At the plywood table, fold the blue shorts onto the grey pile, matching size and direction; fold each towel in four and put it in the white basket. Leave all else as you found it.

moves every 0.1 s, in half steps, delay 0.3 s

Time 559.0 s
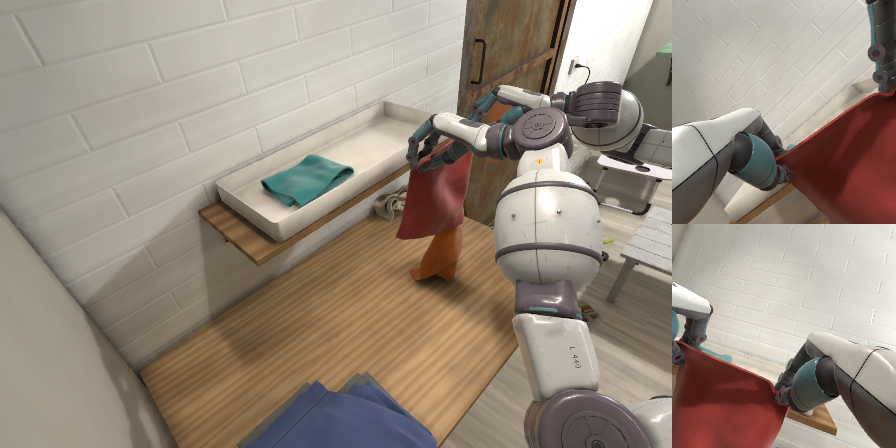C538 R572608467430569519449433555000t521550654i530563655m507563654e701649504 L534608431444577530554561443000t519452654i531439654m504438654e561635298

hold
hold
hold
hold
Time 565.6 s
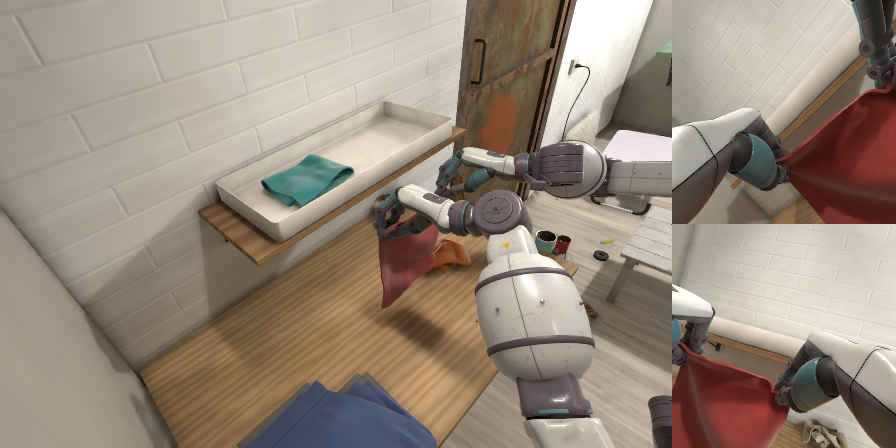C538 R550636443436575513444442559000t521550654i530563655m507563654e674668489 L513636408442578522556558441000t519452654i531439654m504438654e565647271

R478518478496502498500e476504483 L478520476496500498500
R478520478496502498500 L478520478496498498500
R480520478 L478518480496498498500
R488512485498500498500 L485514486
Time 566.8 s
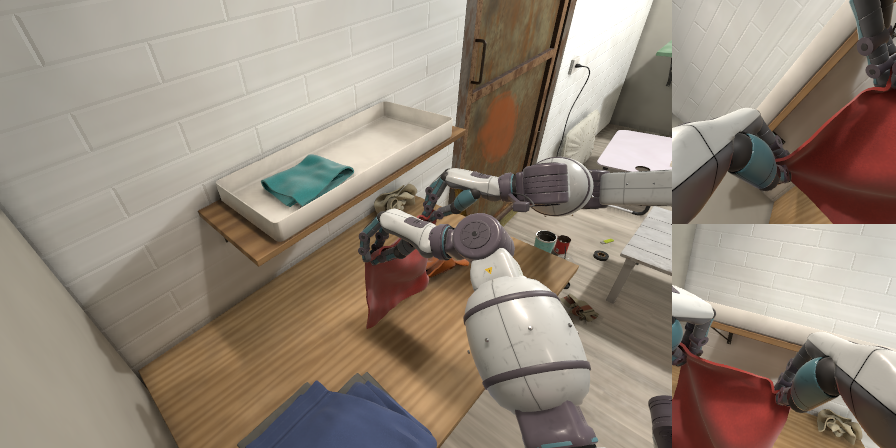C538 R541644433439578510442447562000t521550654i530563655m507563654e664672481 L504644399444581517558553439000t519452654i531439654m504438654e567647263

hold
hold
hold
hold
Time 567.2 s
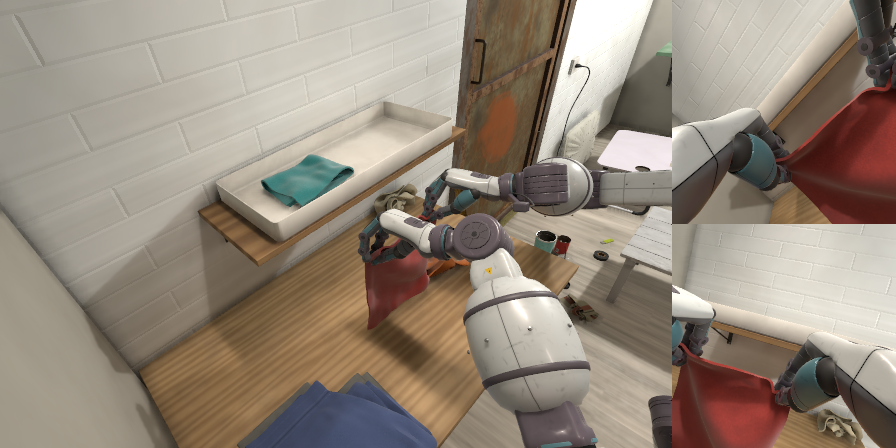C538 R541644433439578510442447562000t521550654i530563655m507563654e664672481 L504644399444581517558553439000t519452654i531439654m504438654e567647263

hold
hold
hold
hold
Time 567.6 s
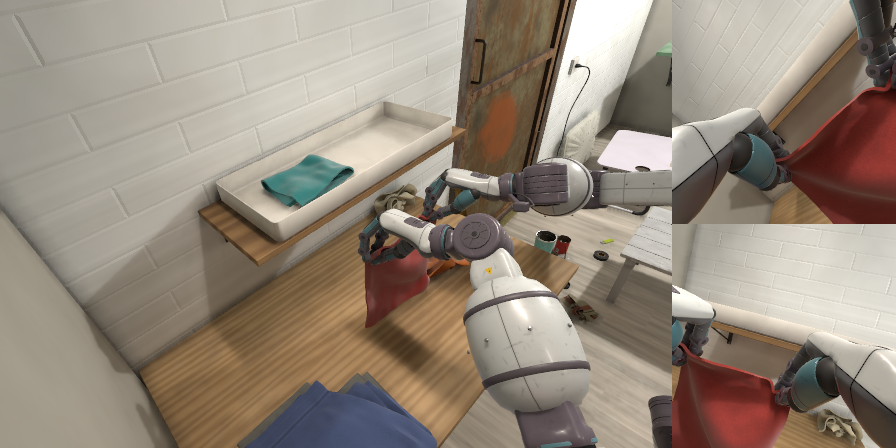C538 R541644433439578510442447562000t521550654i530563655m507563654e664672481 L504644399444581517558553439000t519452654i531439654m504438654e567647263

hold
hold
R500508502 L498508502
R498518504 L498518504498502500500
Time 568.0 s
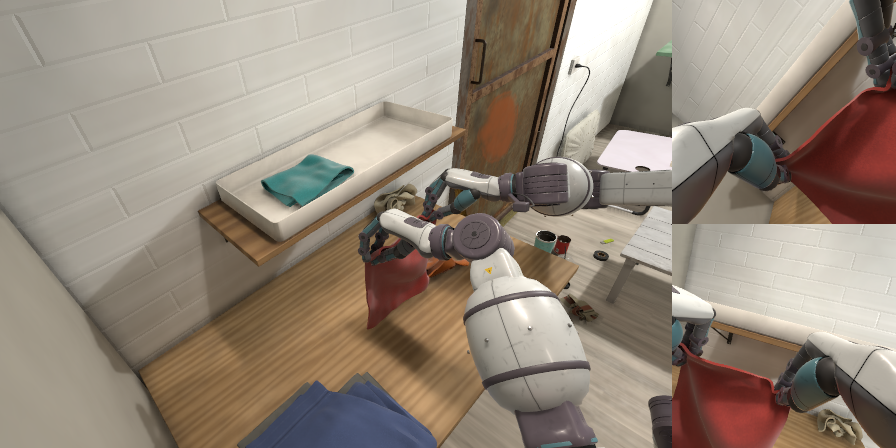C538 R541644433439578510442447562000t521550654i530563655m507563654e664672481 L504644399444581517558553439000t519452654i531439654m504438654e567647263

R497524506498498498500 L496524504498502498500
R497522506 L496522504
R497522506 L496522504500500498500
R495522506 L495522506498502498500
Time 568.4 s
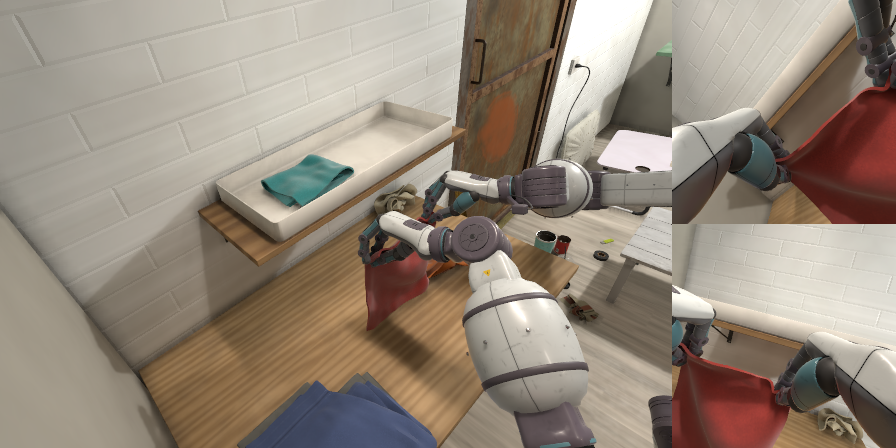C538 R541646434439578510442447562000t521550654i530563655m507563654e665673481 L504646399444581517558553438000t519452654i531439654m504438654e567648263

R491520511498500498500 L491520509
R486520517e506498505 L484518514500500498500e497500512
R484520518e505498507 L482520516500500498500
R484518518e506500503 L482518518500502498500
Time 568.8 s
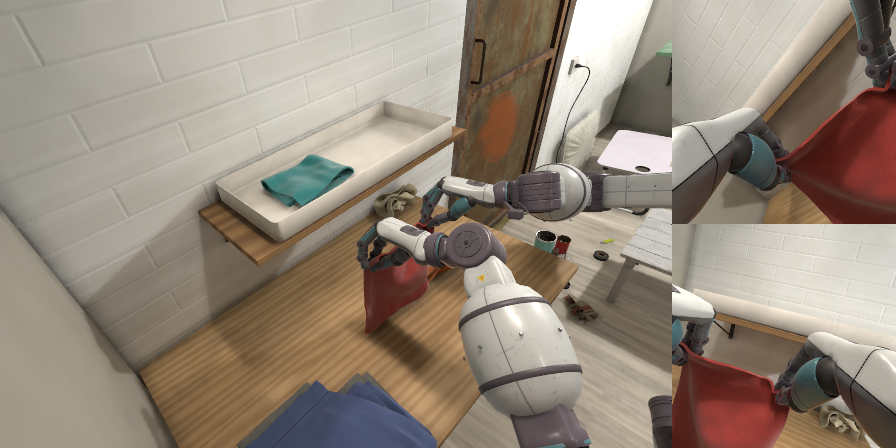C538 R540651435439579509441448562000t521550654i530563655m507563654e667675481 L503651400446582517558551437000t519452654i531439654m504438654e567650264

R484518518498500498500 L482520516
R482518518 L484518516500500498500
R484520516 L484520516500500496500
R486520517498500498500 L484518516
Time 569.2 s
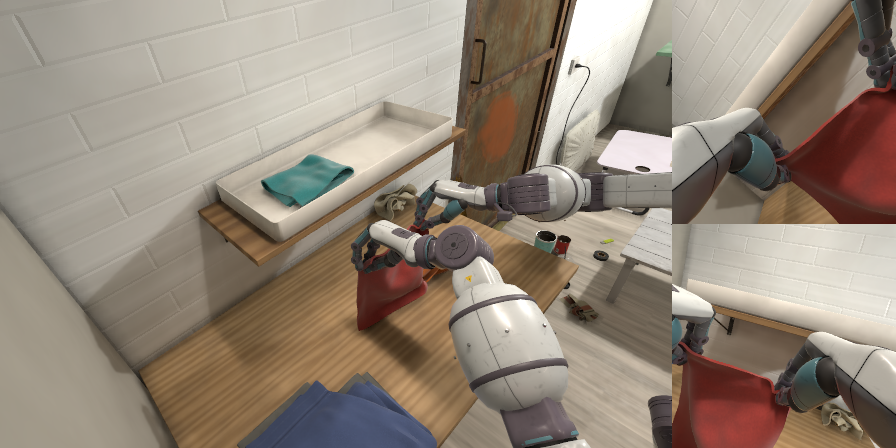C538 R537655439440580508441449562000t521550654i530563655m507563654e668675482 L500655404447583517559551437000t519452654i531439654m504438654e567651267

R486520517 L484520514498502498500
R486520515 L486520515498502498500
R486520515498500500500 L484518514500502496500
R486520515496500498500 L484520514
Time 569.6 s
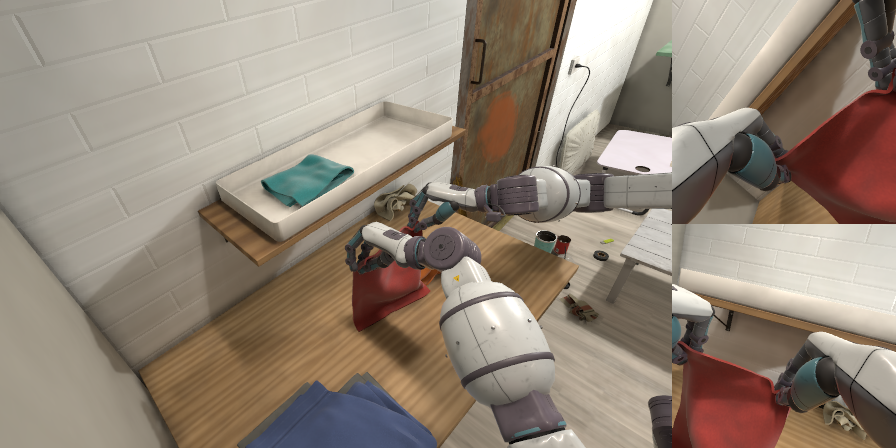C538 R533659443442581507440451563000t521550654i530563655m507563654e669676481 L496660408449584517560549436000t519452654i531439654m504438654e566652271

R486520517 L485520512500500498500
R486520515e502498502 L486518515500502498500
R486518517498502500500 L484518514500502496500
R486518517498502498500 L484518514
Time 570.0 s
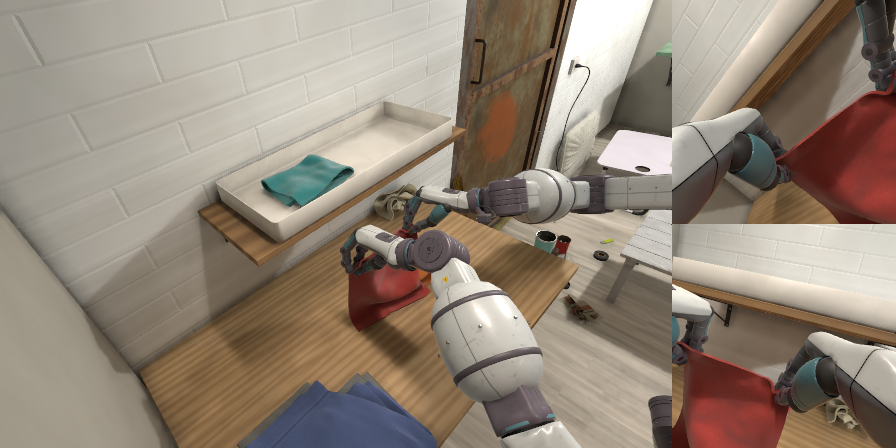C538 R530663445443582506439453563000t521550654i530563655m507563654e670677481 L493663410451585518560548436000t519452654i531439654m504438654e566653274

R486520515498500498500 L484520514498500498500
R486520515498500498500 L484520514498502498500
R484520516 L484518514500502498500e496496516
R484520516498500498500 L484520514500500498500
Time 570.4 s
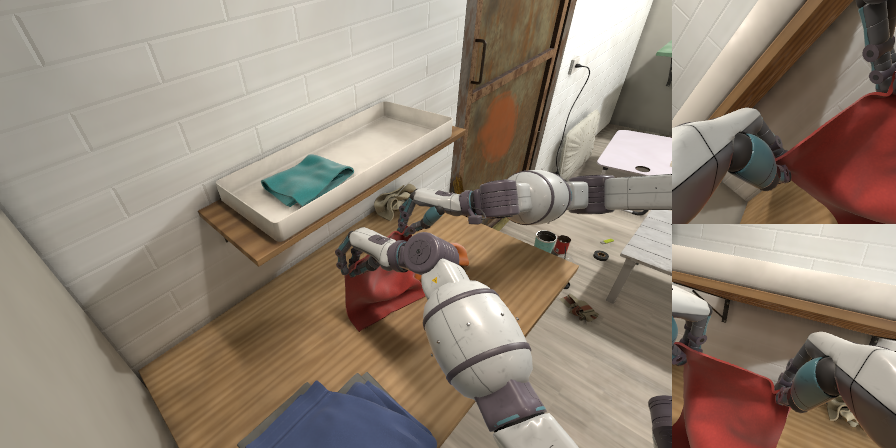C538 R527667448443582506439454564000t521550654i530563655m507563654e670677481 L490667413453587518561546435000t519452654i531439654m504438654e566654277

R484522516 L484520516500500496500
R486522517500502498500 L484524516
R486522517500502496500 L484522516498502498500
R484522516 L484522514498502498500
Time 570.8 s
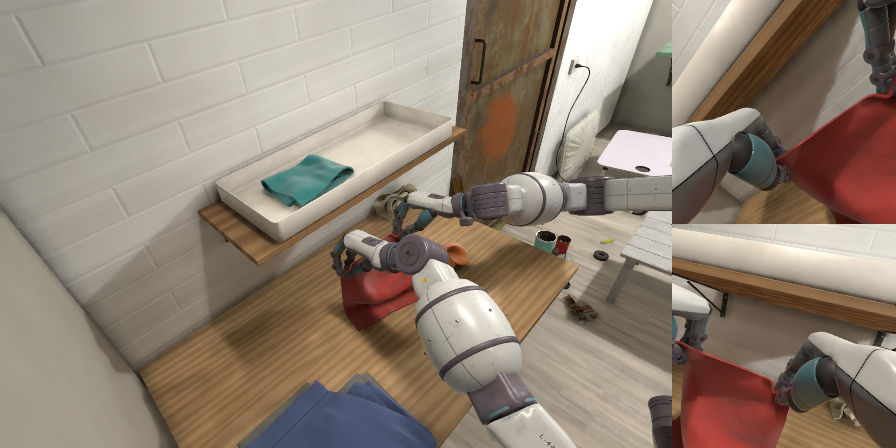C538 R524672452445583504438455565000t521550654i530563655m507563654e669678480 L487672417455587518561545435000t519452654i531439654m504438654e565654281

R484520516498500498500e496496502 L484520514
R484522516498500498500e496496502 L484522516500500498500
R484520518498502498500 L484522516498500498500
R484522516498502498500 L484520516498500498500
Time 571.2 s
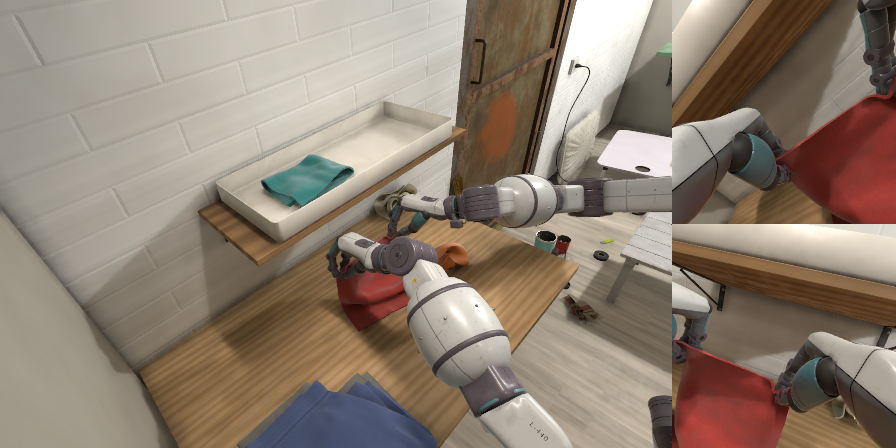C538 R521676455446584505438457565000t521550654i530563655m507563654e668678479 L484676420457589517562543434000t519452654i531439654m504438654e565654286

R486522517500500496500 L484522516500500498500
R486520515500500496500 L484520514500502498500
R491512509 L491512509500502498500
hold
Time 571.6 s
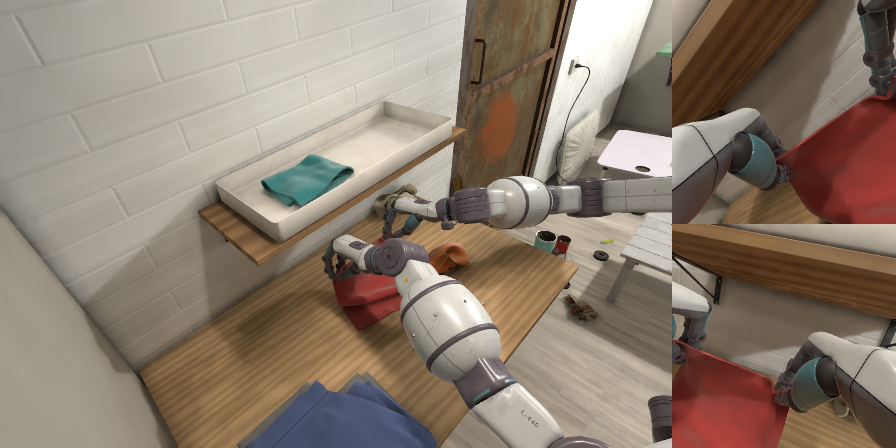C538 R518681459448585504438459566000t521550654i530563655m507563654e667678479 L481681423459590517562541434000t519452654i531439654m504438654e565655291

L500500498
hold
hold
R500500502
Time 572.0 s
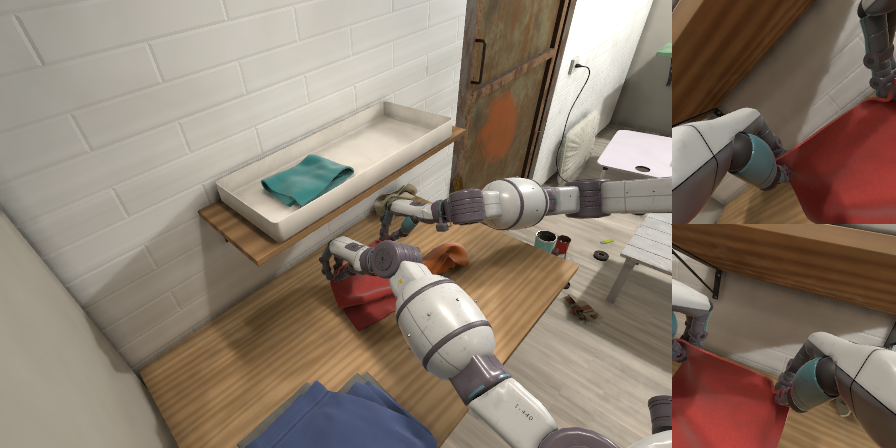C538 R516683460449586504437459566000t521550654i530563655m507563654e666678478 L479683425460590517562541433000t519452654i531439654m504438654e565655294

R502500502500502500500 L498500502
R506500501500506500500 L497500508500506500500
R510500497500512500500 L498500516500510500500
R512500497500514500500 L496500520500512500500
R512500497500514500500 L496500520500514500500e495480512
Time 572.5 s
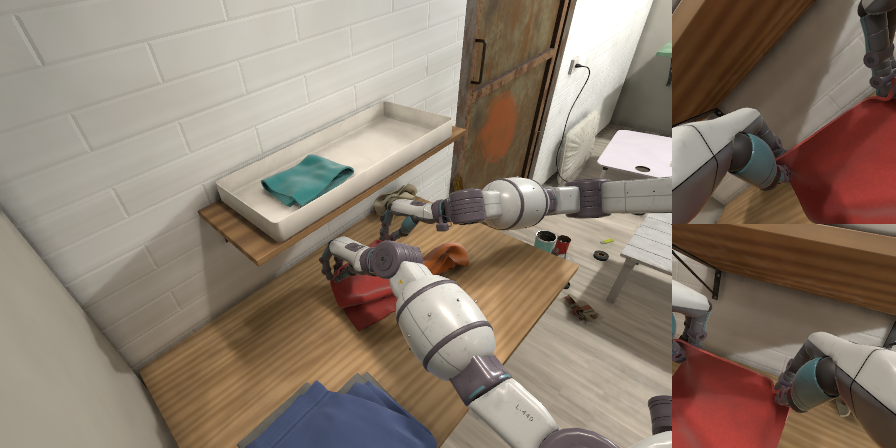C538 R516683460449586505437459566000t521550654i530563655m507563654e666678478 L479683425460590517562541433000t519452654i531439654m504438654e566656294

R512500497500514500500 L496498520500514500500e495478510
R513500495500514500500 L496496520500512500500
R512502497500514498500 L498500520500512500500
R512502499500512498500 L496500520500514500500
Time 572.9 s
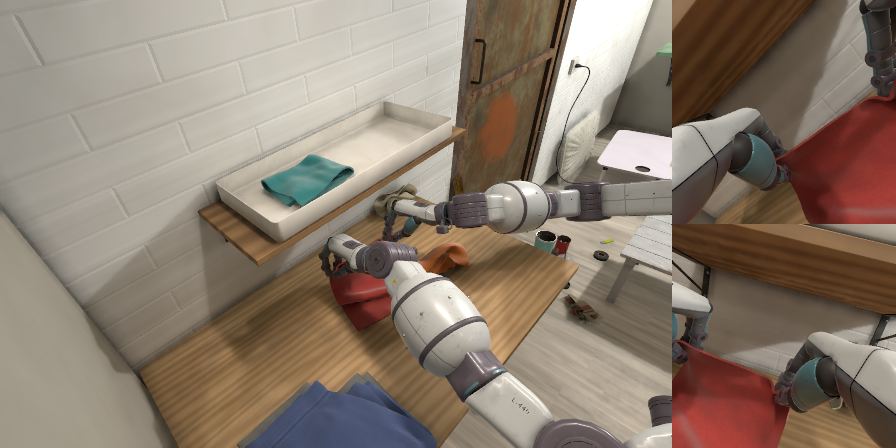C538 R519683460449586509443459572000t521550654i530563655m507563654e666680476 L479683429461590520557540428000t519452654i531439654m504438654e565653296

R512500499500512500500 L496498520500514500500
R512500497500514500500e492502495 L496498518502512500500
R511498495500514500500 L496500518502512500500
R510500497500512498500 L496500516500512500500
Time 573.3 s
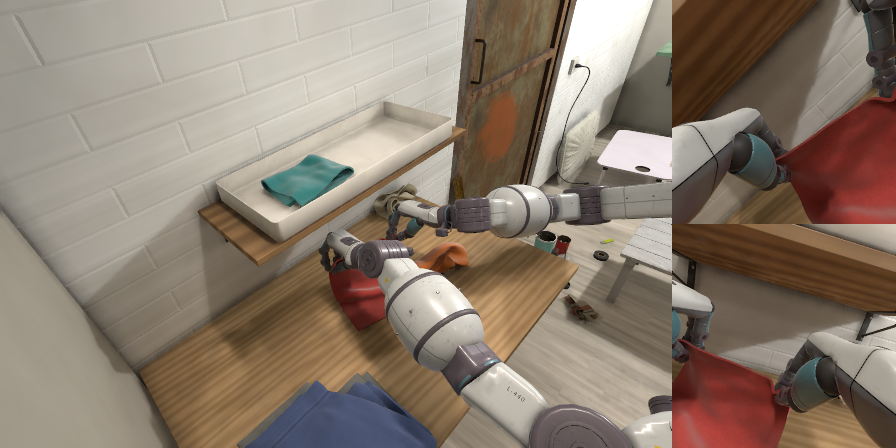C538 R521683460450586513450459576000t521550654i530563655m507563654e665682474 L478683433463590523550540423000t519452654i531439654m504438654e564650299

R506502499500508498500 L497498510
hold
hold
hold
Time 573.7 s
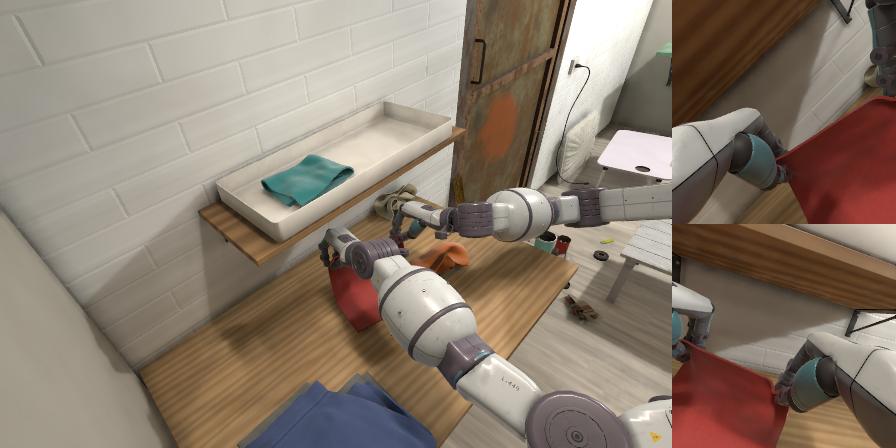C538 R524683459451586517457459581000t521550654i530563655m507563654e663683473 L477683437466590527543541419000t519452654i531439654m504438654e564648302

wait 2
R507502491502500500500 L505502490502500500500
R512502479 L510502479504500500500
R515504471504500502500 L513504471506500503500
R513502471506500503500 L513502471506502503500
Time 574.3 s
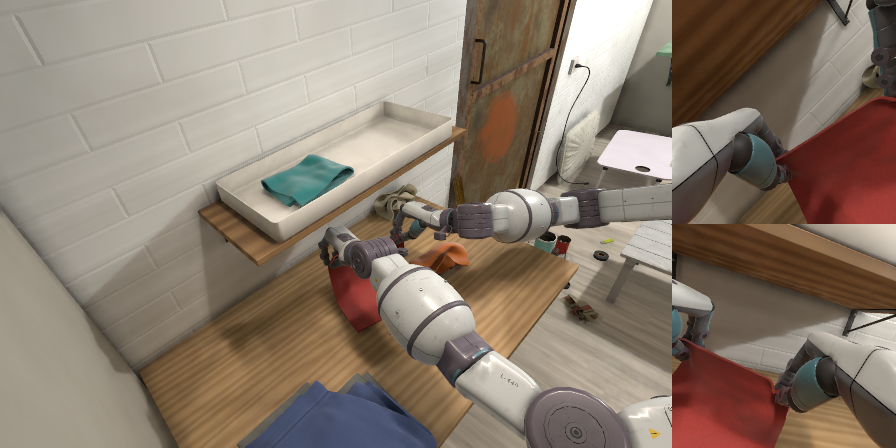C538 R524683459452586518458459581000t521550654i530563655m507563654e663683472 L477683438466590527542541419000t519452654i531439654m504438654e564647303

R515504473 L513506473504502502500
R515504473504502500500 L513504475504502500500e502506462
R515506473504502502500 L513504475504500500500e504510462
R513506473504500502500 L511504473506500503500e504512462
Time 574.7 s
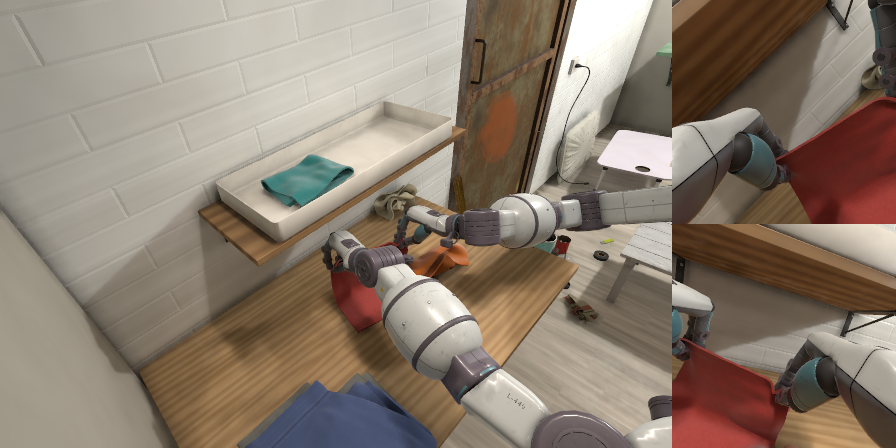C538 R526684454451584521459456580000t521550654i530563655m507563654e664685471 L480684433465589530542544420000t518452654i531439654m504438654e564651295

R513510473506500501500 L513512473506500503500
R513512475506500503500 L513514475506502503500
R512518477506500503500e506508497 L513520475504502502500
R512518477506500503500 L510520477506500503500
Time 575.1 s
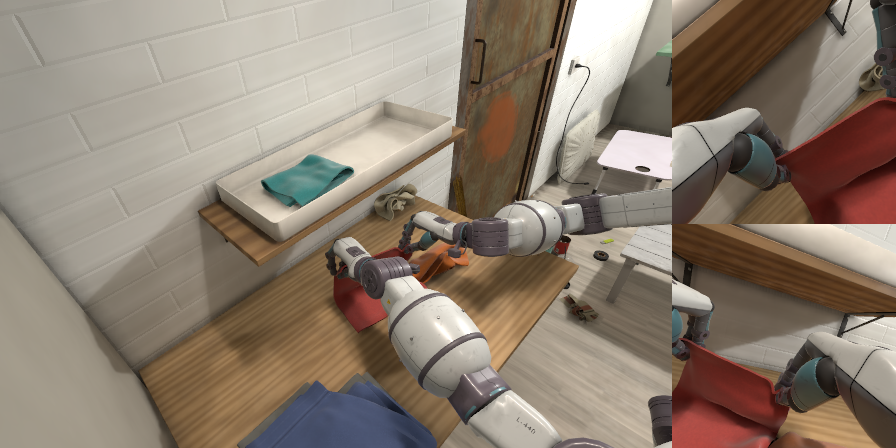C538 R529685449449583523460454579000t521550654i530563655m507563654e664687470 L482685428464587533541547422000t518452654i531439654m504438654e565653288

R512516477506500503500 L510518477506500503500
R513518475 L513520475506500503500
R512516477504502502500 L513516475506500503500
R512518477506502503500 L513520475506500503500
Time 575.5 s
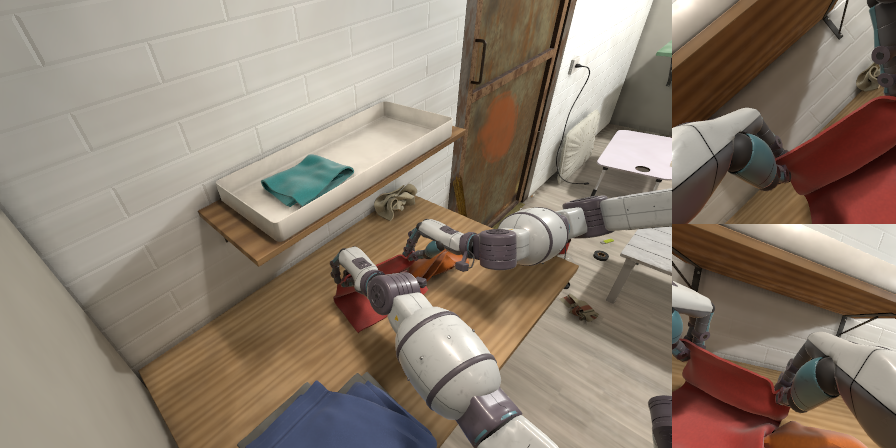C538 R532687444448581526460449577000t521550654i530563655m507563654e665689469 L485688423462585536540551424000t518452654i531439654m504438654e567658281

R510518479508502501500 L510520479
R510522481506502499500 L508522481504500502500
R510522483506502499500e499506494 L508524483504500502500
R510524483506504499500 L510526481504500502500
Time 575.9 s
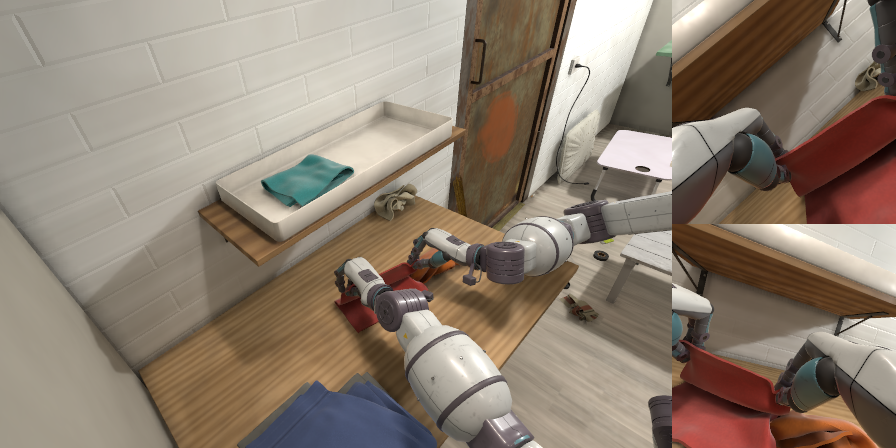C538 R534691439446579529462446575000t521550654i530563655m507563654e666692467 L488691418460583540539554426000t518452654i531439654m504438654e570664275

R508520485506504499500 L508522483506502503500
R508520483506502497500 L508520483
R505512490504502498500 L505514488502500502500
hold
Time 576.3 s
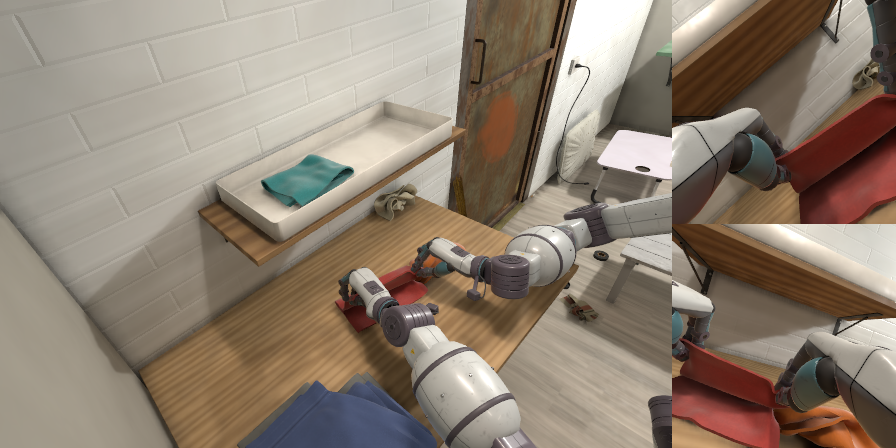C538 R536695436447578534462443573000t521550654i530563655m507563654e666694465 L489696415459581542538557427000t518452654i531439654m504438654e573669271

hold
hold
R500500500
hold
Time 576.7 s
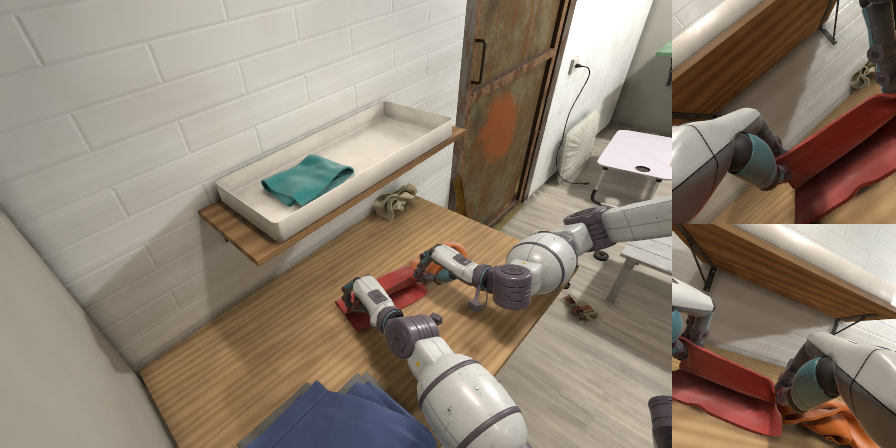C538 R537698433448577536463441572000t521550654i530563655m507563654e666695463 L491699412458580544537559428000t518452654i531439654m504438654e575672268

L498502498
R502504500 L501506494502500500500
R500506498502502498500 L503510492
R500508498 L505514490
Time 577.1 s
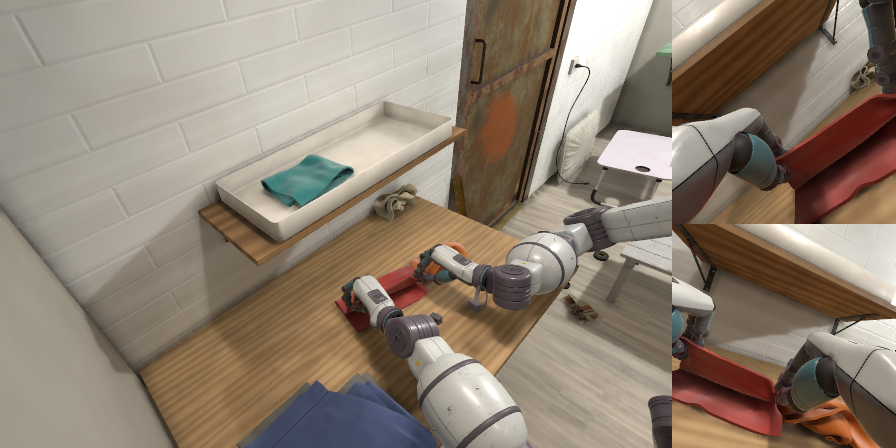C538 R537698433448577536463441572000t521550654i530563655m507563654e666695463 L491699412458580543537559428000t518452654i531439654m504438654e575672268

R500506498 L503512488
R502506498502500500500 L503514488502500500500
R502506498504502500500 L505512490
R502506498 L505512490502500502500
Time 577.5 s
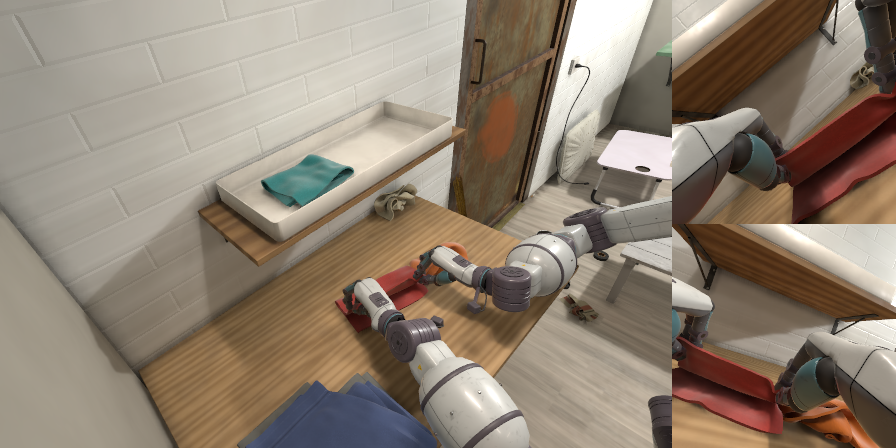C538 R537699433449577537463441572000t521550654i530563655m507563654e665696462 L491700411458579544537560429000t518452654i531439654m504438654e577674267

R500506496502500500500 L505510488
R502506498502500500500 L505514488502502500500
R502506498502500502500t504534484i498477489m500490494 L505512490502502500500t507465484i497521490m503511494
R502502498t503521491i499488494m499497497 L503506494t505478491i498510495m502504497
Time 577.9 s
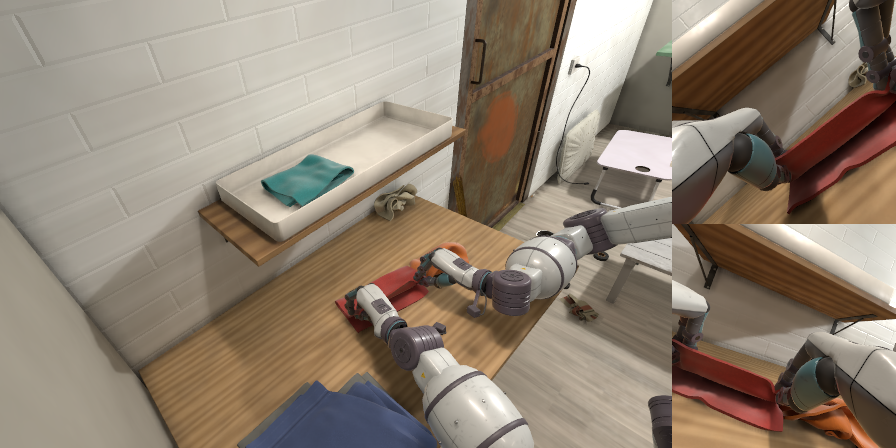C538 R537700433449577539464440571000t521550654i530563655m507563654e665696461 L492703409457579545537560429000t518452654i531439654m504438654e578676265

R502500498t501508497i499497498m499500499 L502500496t504490497i498501499m501500499
R502498498t500497499i499507500m499506500 Lt503501500i499492500m500494500
Rt500499500i499503500m500503501 L500498496t503499500i499496500m500497500
R502498496t501497499i500505499m500506500 L500498496t503502500i499495499m501495500
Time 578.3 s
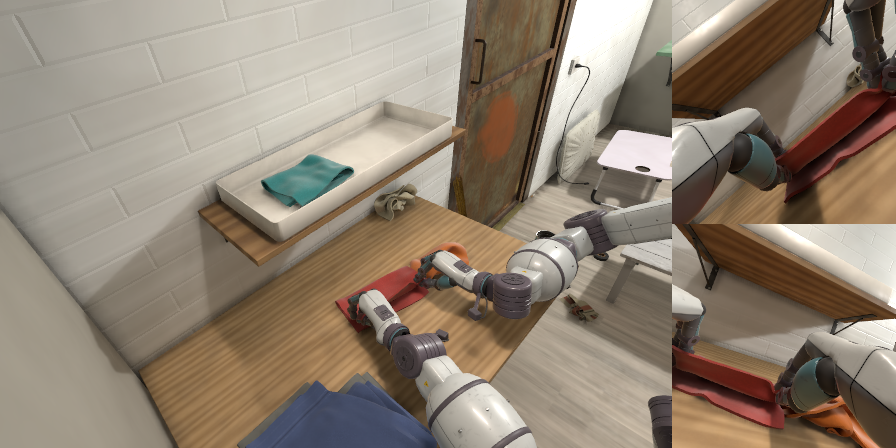C538 R537701432448576539464439570000t521550654i531563655m506563654e666697461 L493705407457578546536561430000t519452654i531439655m506437654e580678263

Rt501493500i500507499m500507500 Lt502506500i499492499m500492500
Rt501488500i500512499m500509500 Lt502511499i499488498m500490500
Rt500488500i500511500m500510500 Lt500512499i500488499m500490500
Lt499508500i501493501m500493500
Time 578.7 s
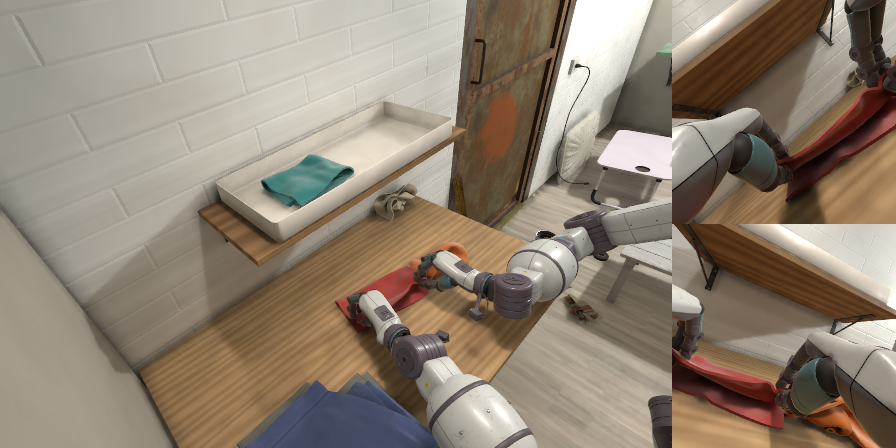C538 R538701431448576540464439570002t521547653i530570654m506569654e666697461 L493705406457578546536561430002t521453654i530430655m506431655e580677262

Rt500497500i500502501 Li501498501
Rm500502500
Li500501500
R503500494t500499500i500501500m500502500e496496502 L505500494t500501500i500499500m500499500
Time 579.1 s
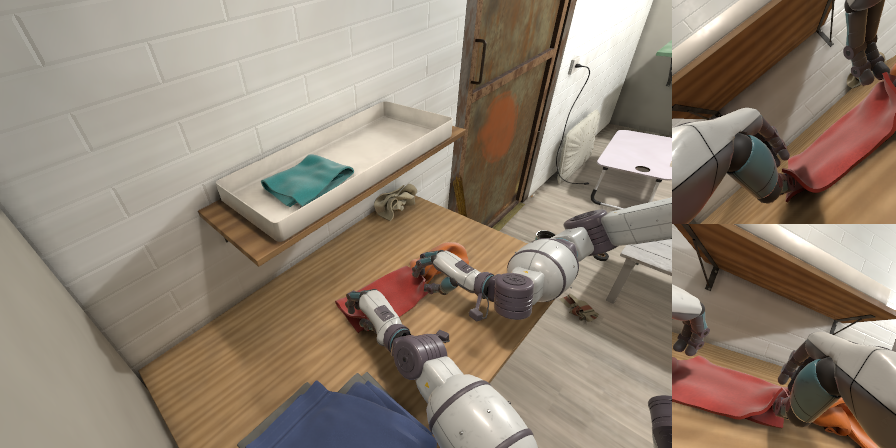C538 R538701431448576540464439570025t521535653i530581654m506579654e666697461 L494705406457578546536561430024t522464653i529418654m506420654e580677262

R510500479500500498500m500501500e494500497 L512498479i500499500
R518500464t500498500i500502500m500502500e495506489 L520498464t500502500i500498500m500498500
R521498456498500498500 L522496458498498500500
R524494466496500498500t500498500i500502500m500502500 L522490464496498500500t500502500i500498500m500498500
R527482491495498491500 L526480485494500495500
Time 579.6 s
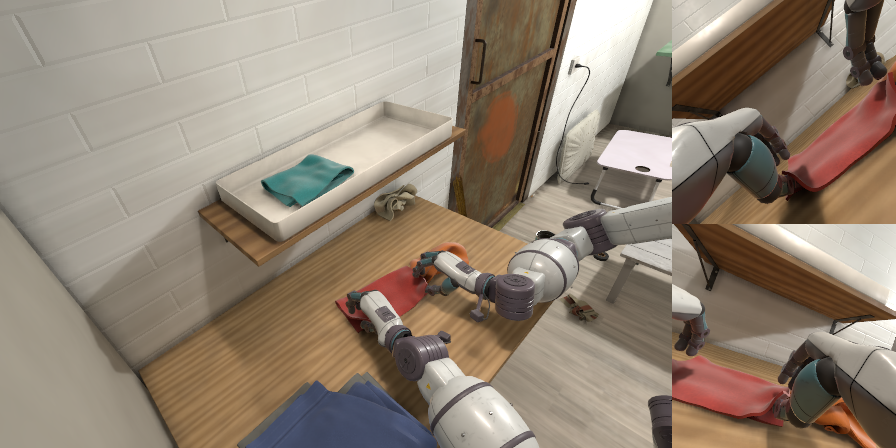C538 R539701430449576540464439570028t521534653i530582655m506582654e665697461 L495705405457578546536561430027t521466653i530418654m506418655e581678260

R531472511493498487500t500498500i500502500m500502500 L526472499493502491500t500502500i500498500m500498500
R534466520493498485500 L529464507493502491500m500498500
R534468518493498485500t500498500i500502500m500502500e507482525 L530466505493500491500t500502500i500498500m500498500
R533466515493498485500t500498500i500502500m500502500e505480525 L528464501493500491500t500502500m500498500e483466494
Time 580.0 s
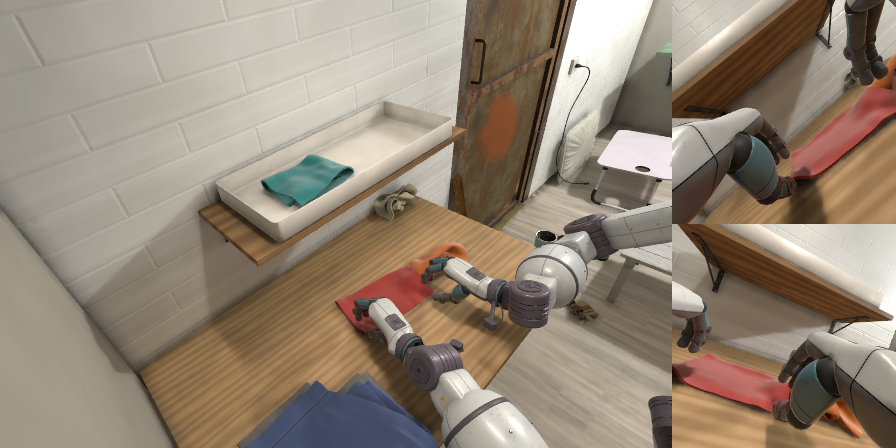C538 R544700423450578538461441571032t521532653i530584655m505584654e665698459 L499703397458579544538559429031t521468653i530416654m506416655e583677253

R532466517493498485500t500498500i500502500m500502500e506482523 L526464501491500489500t500503500i500498500m500498500
R535468516492498485500t500498500i500502500m500502500e506484521 L526464503491500491500i500498500m500498500
R534472520491498487500t500498500 L527470507491500491500m500498500
R533480528493498487500 L523476510493500491500t501501500
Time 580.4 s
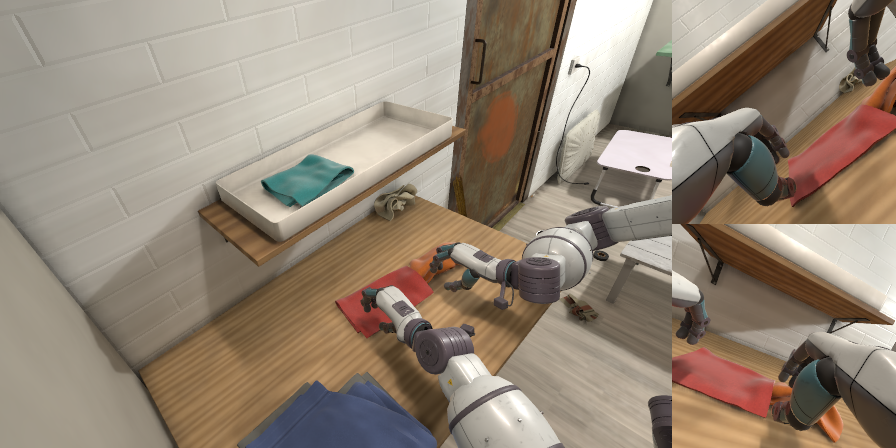C538 R551693427458585533455449573036t521530653i530586655m505586654e667695464 L506696398463584540541553426036t521470653i530414654m506414655e580672252

R533486532495496487500t501498500i500501500m500501500 L519482514493500489500t501501500i500499500
R533490534495494487500 L519488514493500489500
R532492536495494487500i500501500m500501500e531480533 L519486514493500489500t500502500i500499500m500499500
R532492536495494487500t500499500 L517488514493498491500t500501500
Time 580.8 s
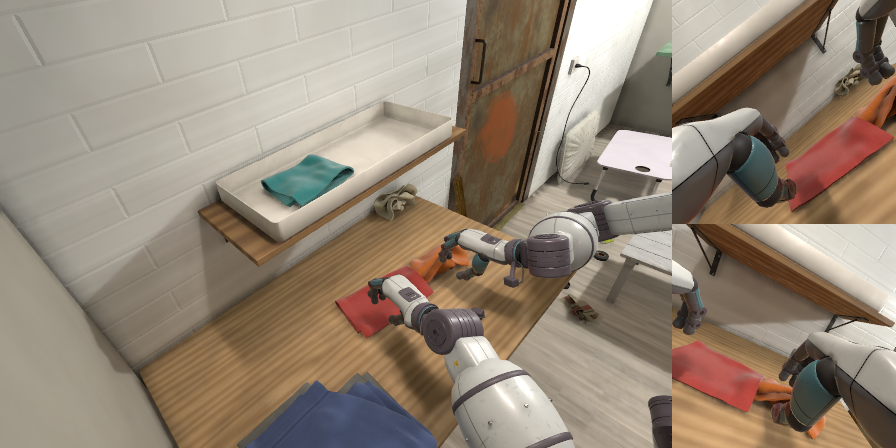C538 R559687431466590527449458575040t521528653i530588655m505588654e670692469 L511689399468588535544546423040t521472653i530412654m506411655e577666252

R532490536495494487500i500501500m500501500 L517488514493498491500t500501500i500499500
R533492534495494487500 L517488514493498489500
R533490534495496487500t500499500i500501500 L517486514493500489500t500501500m500499500
R533490534495496487500 L517486514493500491500
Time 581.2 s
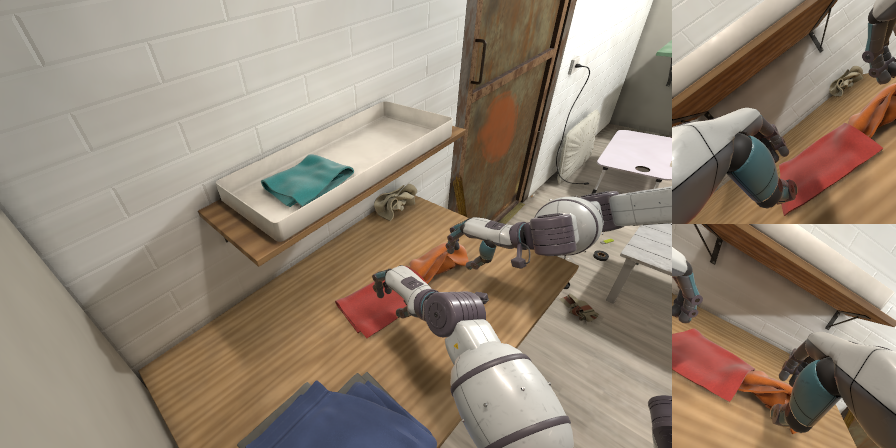C538 R566685438473593523442465574042t522527653i530589655m505589654e677689476 L515687402474592530548539421042t521473653i530411654m506411655e574663256

R532490536495494487500m500501500e533476530 L517486512493498491500t500501500i500499500
R533492534495494489500e535474532 L519488514493498491500t500501500
R527492529495496491500 L515488512495498491500
R514496518497498494500 L507492507
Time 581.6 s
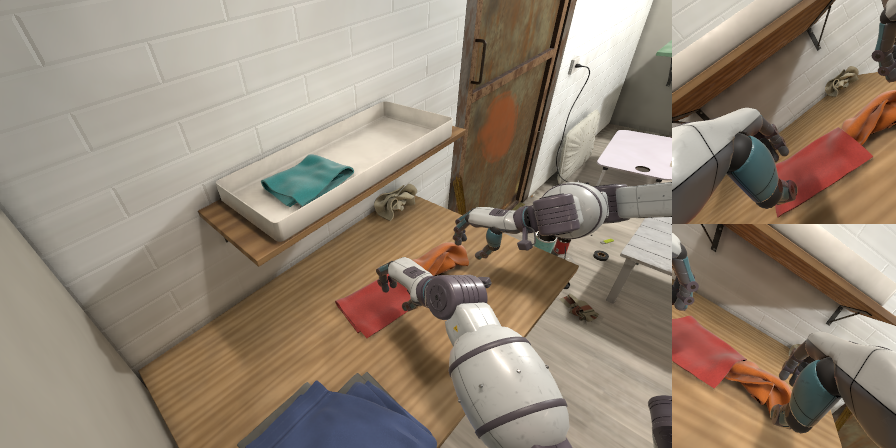C538 R573684444480596519437473572043t521526653i530590655m505590654e683686481 L519684404481595526551532420043t521474653i530410654m506410655e572661260

R504498504
hold
hold
R506500517500500502500 L517502514504498500500t500499500m500501500
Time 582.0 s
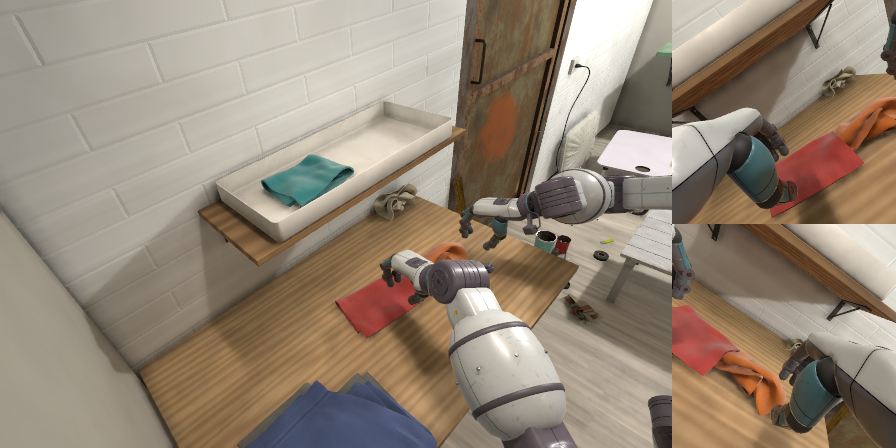C538 R579682450486598515433479571044t521526653i530590655m505591655e689682486 L522682407485596522553526420044t521474653i530409654m506409655e570659263

R513500533500498504500 L533504530506494499500i500501500m500502500
R518500542499498506500 L544504537508492499500t500497500m500501500
R518500542499500506500 L544500537508492501500t501493499i500504499m500502499e506522521
R516500540499500506500 L543504535508494501500t500499500i500502500m500501500
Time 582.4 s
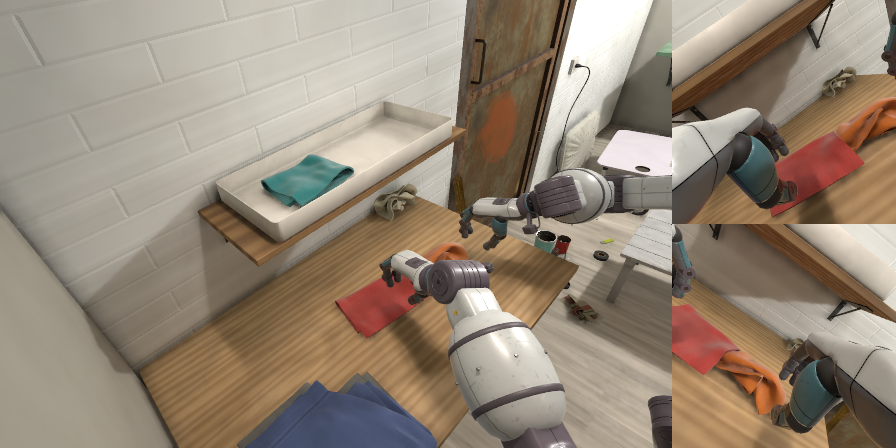C538 R579682451486598515433479571044t521526653i530590655m505591655e690681486 L523682407485596523554527420044t521474653i530409654m506410655e570660264

R514502540501500506500 L541506534508494501500t500497500i500502500m500502500
R516502540501498506500 L541506534508492499500t499501501i500499501m500501501
R516500540499498506500e554476520 L543504535508492499500t500499500i500502500m500502500
R518500542499500506500e554472520 L542502537508492501500t500496499i500503499m500502499
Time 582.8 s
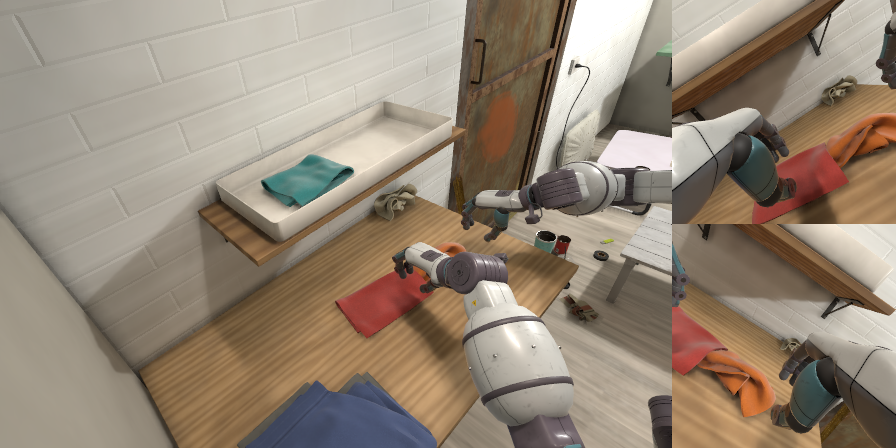C538 R582682460482597515433477571044t521526653i530590655m505591655e701679490 L532683415484595528558532425037t522470653i530412654m506412654e572665268

R516500540499500506500 L543506535508494501500t500499500i500501500m500502500
R511502531499500506500 L540510536510494501500m500501500
R506500523 L536514536510494503500t500497500i500502500m500501500
R504500521502498502500 L534518538508494503500t500499500i500501500m500501500e515534532
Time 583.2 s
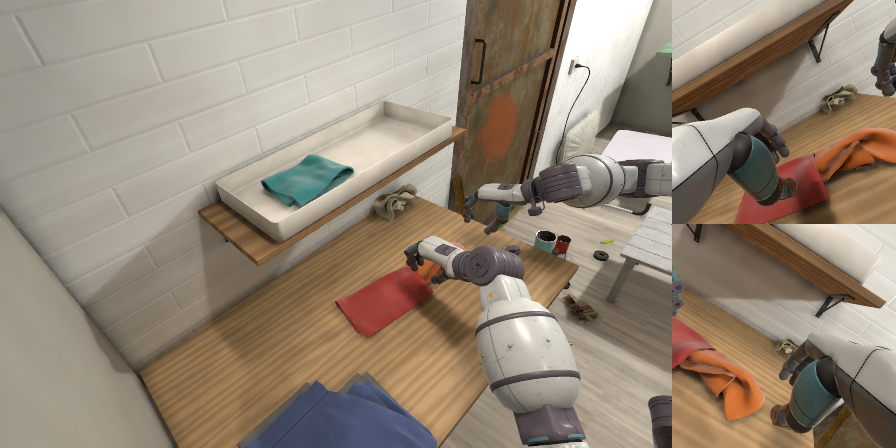C538 R586682469477596515434473570044t521526653i530590655m505591655e714673495 L541684423483593533563536431033t522468653i530414654m506414654e575673276

R504500521502498502500 L534518538508494503500t500499500i500503500m500502500e515530532
R506502521500500504500 L536516540510496503500t500496500
R506500521500500504500 L536516540510496503500t499500500i499500500
R504500519 L536516538510494501500t500501500
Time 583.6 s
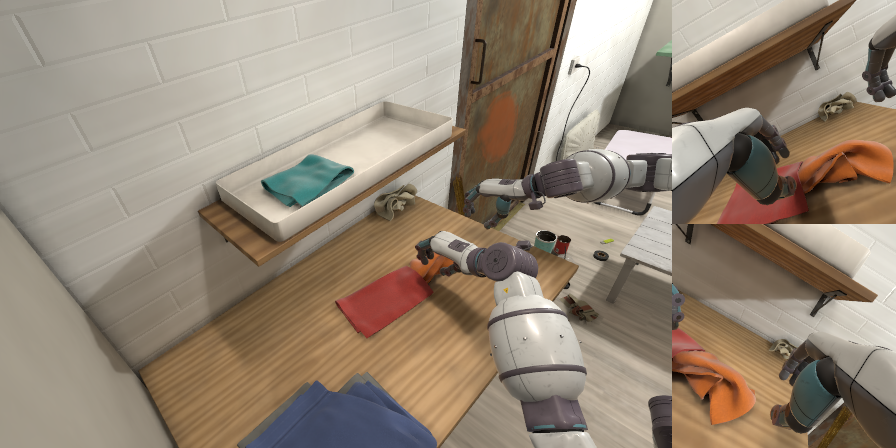C538 R587682474475596515434472570044t521526653i530590655m505591655e718671496 L548686430480591538565541436031t522467653i530415654m506415654e577679281

R504500521500500502500 L534516538508494503500t500497499i500503499m500502499
R504500521500500504500 L534518538508494503500t500499500i500501500m500501500
R504500519 L534516538508496503500t500500501i500499500e525530533
R503500512 L522512522506498501500t500494499i500503500m500502500
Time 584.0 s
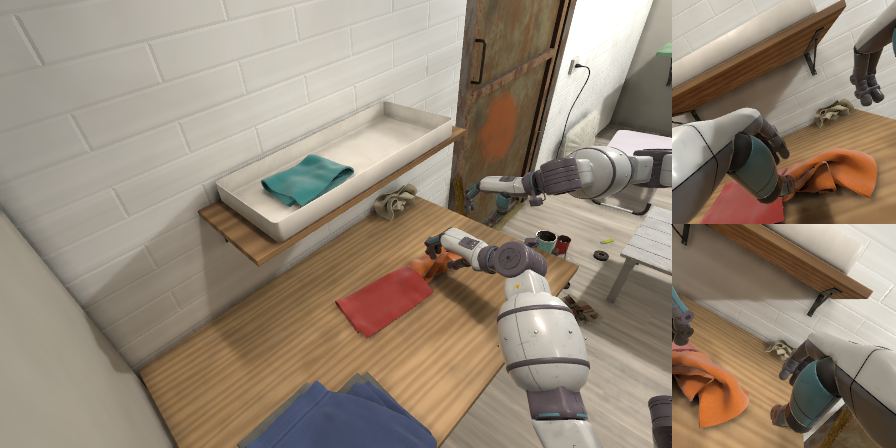C538 R588682478473595515434470569044t521526653i530590655m505591655e723669497 L555689439478588543566546441030t521466653i529415654m506417654e582687288

L507502509t501485496i500509498m500505498
Lt500501500i500502500m500501500
hold
L500502500t499509502i500497501
